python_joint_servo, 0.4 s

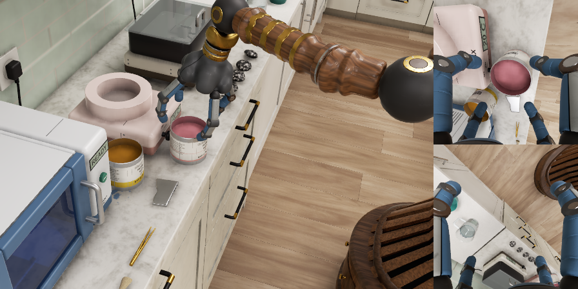R joints -36 102 75 115 73 98 8, 558 -414 1231, 0 0 -100, 0 100 0, 195, tips 0 -110 179, 109 0 179, 0 109 179, -109 0 179. L joints 60 80 -92 92 69 -76 79, 788 429 972, 27 4 -96, -68 -70 -22, 119, tips 0 69 179, 69 0 179, 0 -69 179, -69 0 179. Torso joints 367. Camera 445 1401 1711, 21 -75 -63, -95 -32 6
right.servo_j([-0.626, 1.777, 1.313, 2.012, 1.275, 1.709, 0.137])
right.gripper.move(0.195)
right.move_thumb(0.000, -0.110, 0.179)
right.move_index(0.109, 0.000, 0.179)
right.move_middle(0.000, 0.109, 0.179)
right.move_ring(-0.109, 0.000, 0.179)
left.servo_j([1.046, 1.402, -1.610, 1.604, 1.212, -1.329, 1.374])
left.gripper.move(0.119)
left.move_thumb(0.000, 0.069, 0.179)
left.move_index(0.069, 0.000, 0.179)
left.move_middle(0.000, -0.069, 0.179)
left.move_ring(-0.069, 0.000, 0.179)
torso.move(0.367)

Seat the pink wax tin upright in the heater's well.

left.servo_j([1.046, 1.354, -1.649, 1.586, 1.163, -1.287, 1.374])
left.gripper.move(0.102)
left.move_thumb(0.000, 0.060, 0.179)
left.move_index(0.061, 0.000, 0.179)
left.move_middle(0.000, -0.061, 0.179)
left.move_ring(-0.060, 0.000, 0.179)
